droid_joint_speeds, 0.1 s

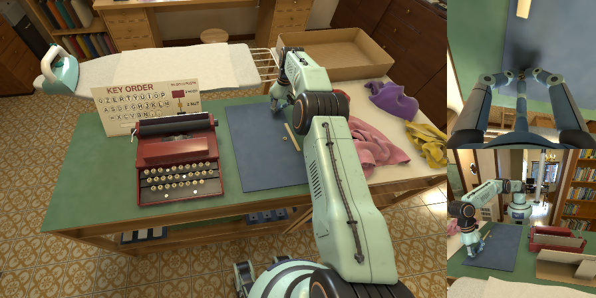R joints 11 70 30 1 73 -86, 676 -133 846, -1 0 -100, 26 97 0, 13, tips 0 -14 147, 12 7 147, -13 8 146. Torso joints 277. Base. Head -8 56. Camera 43 200 1515, 55 -8 -83, -14 -99 0

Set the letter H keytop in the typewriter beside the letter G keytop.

[0.00, -0.04, 0.02, 0.00, 0.02, 0.00, 1.00, 0.000, 0.000, 0.000, 0.000, 0.000, 0.000, 0.000, 0.000, 0.000, 0.000, 0.000, 0.000, 0.00, 0.00, 0.00]
